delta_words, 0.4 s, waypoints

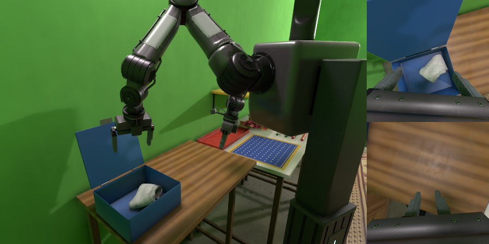R 184 418 913, -25 97 -6, 33 15 93, 30. L -183 307 675, -17 94 29, 88 2 47, 110. Base. Camera 1372, 0 31 95, 100 1 0

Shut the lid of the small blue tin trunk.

R right 0 L left 50 up 91 away 25 tipaway 6 ccw 18 tipleft 4 B500500500
